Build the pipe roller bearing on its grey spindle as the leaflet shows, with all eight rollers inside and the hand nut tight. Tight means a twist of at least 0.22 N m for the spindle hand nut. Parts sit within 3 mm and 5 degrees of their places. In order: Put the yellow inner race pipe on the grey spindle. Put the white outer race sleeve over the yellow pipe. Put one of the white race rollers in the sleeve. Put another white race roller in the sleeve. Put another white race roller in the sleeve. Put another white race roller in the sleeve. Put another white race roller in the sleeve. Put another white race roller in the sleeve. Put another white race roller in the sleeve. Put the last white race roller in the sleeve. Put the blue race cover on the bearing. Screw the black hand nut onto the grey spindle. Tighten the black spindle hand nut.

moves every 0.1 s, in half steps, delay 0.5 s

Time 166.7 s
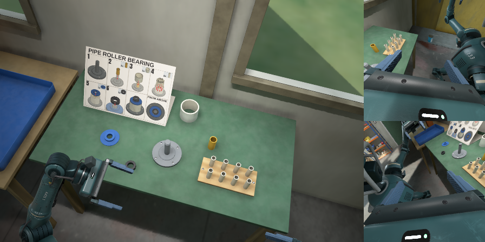C557 R571722289419545538549514586110e637764242 L476735336590540484480507402110e399774312

hold
R500498500 L500498500
R500490500e500490500 L500490500e500490500
R500480500e500478500 L500480500e500478500
R500470500e500468500 L500470500e500468498
R500462500e500462500 L500462500e500462500
R500454500e498454502 L500454500e503456503
R500448500e497450505 L500448500e505454505
R500452500e497456505 L500452500e505456505
R500464500e500466502 L500464500e502466502
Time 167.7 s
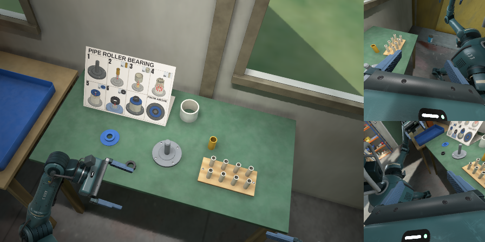C557 R571720289419545538548514586110e637762242 L476733336590540484480507402110e399772313

R500464500e500464500 L500464500e500464500
R500464500e502464498 L500464500e498464498
R500462500e502462498 L500462500e498462498
R500458500e502458498 L500458500e500458498
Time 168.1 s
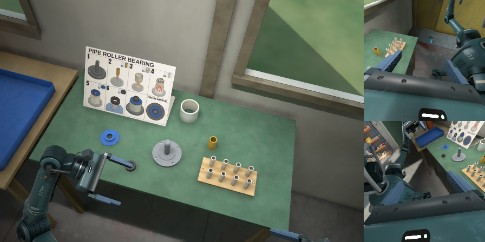C557 R571710289419545538548514586110e637753243 L476723336590540484480507402110e400763313

R500456500e500456500 L500456500e498454498
R500456500e500456500 L500456500e500456500
R500456500e500456500 L500456500e500456502
R500456500e500456500 L500456500e500456500
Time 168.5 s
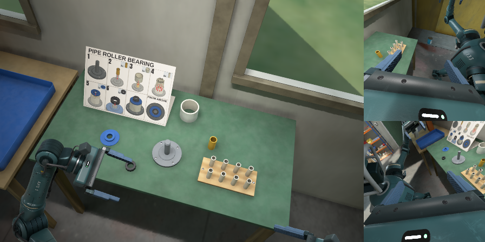C557 R571701289419545538548514586110e637744243 L475714336590540484480507402110e400755313

R500458500e500458500 L500456500e500456500
R500458500e500458500 L500458500e500458500
R500458500e500458500 L500460500e500458500
R500456500e500458500 L500458500e500458500
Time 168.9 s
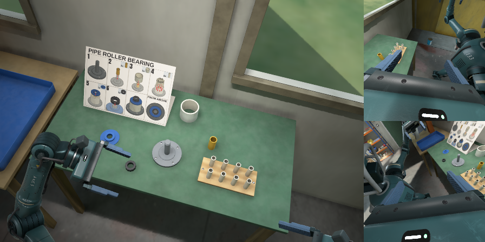C557 R571692289419545538549514586110e637735243 L476705336590540484480507402110e400745313

R500460500e500460500 L500460500e500460498
R500462500e500462500 L500460500e500460498
R500464500e500462500 L500462500e498462500
R500460500e500460500 L500460500e500460500
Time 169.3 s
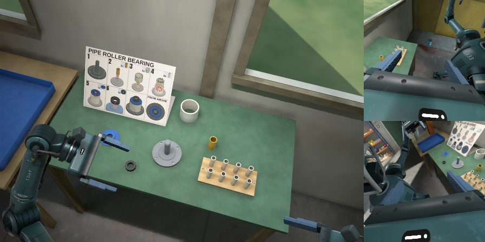C557 R571683289419545538548514586110e637726243 L476696337590540484480507402110e400736313

R500462500e502460498 L500462500e500460498
R500468500e503464493 L500468500e494462493
R500478500e503476493 L500478500e492472494
R500490500e502488498 Le497486497
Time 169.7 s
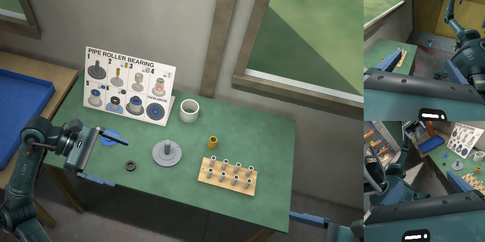C557 R571674289419545538548514586110e637717243 L476687336590540484480507402110e400727313

L500496500
hold
R500498500
hold
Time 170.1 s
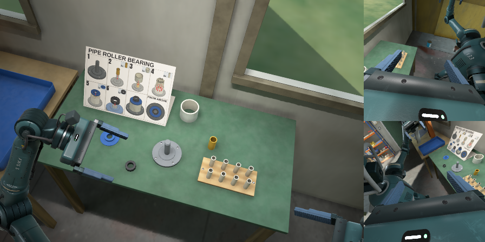C557 R571666289419545538549514586110e637709242 L476679337590540484480507402110e400718313

L500500500
B501501500
B503504501
B506508501
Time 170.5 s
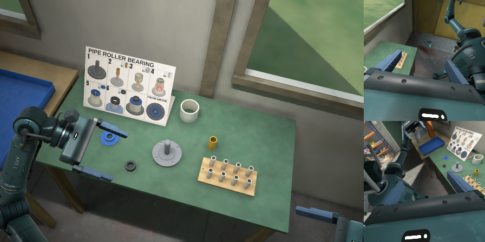C557 R571665289419545538549514586110e637707242 L476678336590540484480507402110e399717312

B509513502
B512517502
B515520503
B518523503
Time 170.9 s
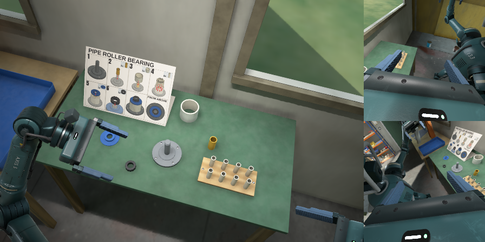C557 R571665290419544538548514586110e637707242 L475677337590540484480507402110e399717312

B520527504
B522530504
B523532505
B525534505
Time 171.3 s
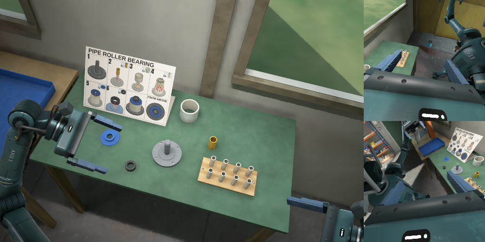C557 R566665296419545538548514587110e633707248 L470678342590540485481507402110e395717317

B526536505
B527538505
B528539506
B528538506
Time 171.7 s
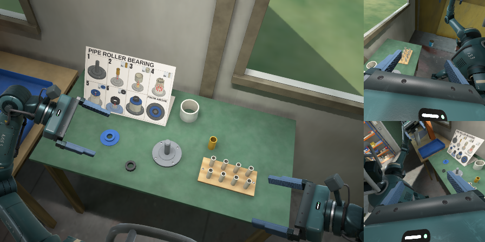C557 R559665307418544537547514587110e625707261 L462678353590540486482507402110e386717327

B529538505
B528537505
B527537505
B525535505
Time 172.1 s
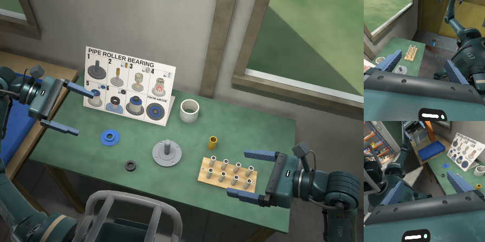C557 R545665326418545536546514588110e614707279 L447678370591540487483507402110e374717341

B524534505
B523532505
B521528504
B519525504
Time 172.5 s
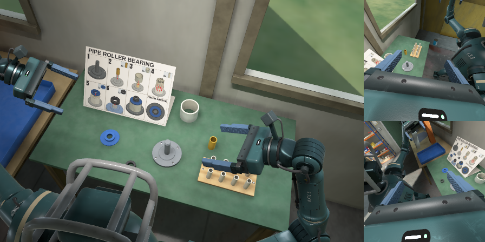C557 R531665344417545534544514589110e601707298 L434678386591540489485507401110e360717356

B516522503
B514519503
B511515502
B508511501
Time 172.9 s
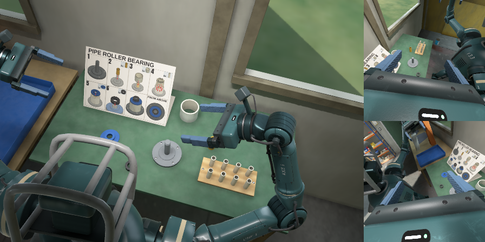C557 R519665359417545533543514589110e589707314 L421678399591540490486507401110e348717369

B505506501
hold
hold
hold
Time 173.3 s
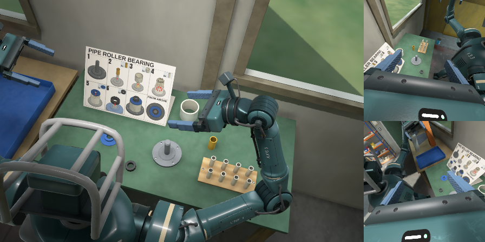C557 R512664368416545532542514590110e582707325 L413678408591540491487507401110e339717377

hold
hold
E498502
E482514
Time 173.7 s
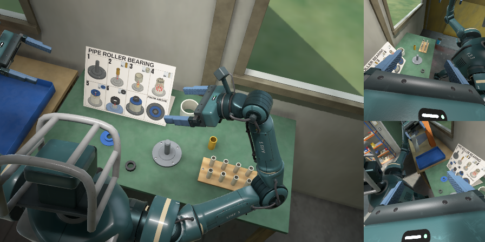C557 R510665371416545532542514590110e579707329 L411678410591540491487507401110e337717380

E456533
E432551
E424556
E440545
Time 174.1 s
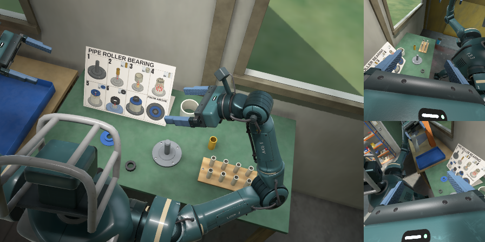C557 R510664371416545532542514590110e579707328 L411678410591540491487507401110e337717380

hold
hold
hold
hold
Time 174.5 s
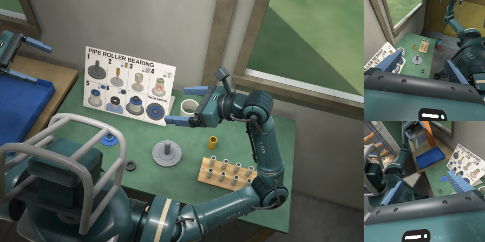C557 R510664371416545532542514590110e579707328 L411678410591540491487507401110e337717380

hold
hold
hold
R501500502
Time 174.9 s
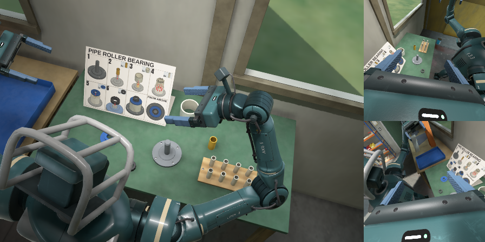C557 R510664371416545532542514590110e579707328 L411678410591540491488507401110e337717380

R501504511500502500500
R504510525500506500500
R507518542499510503500e495518516
R511526558499512503500e494526522
R514536572499516503500e494534522
R518544584497520504500e494542519
R523556592498524505500e489550522
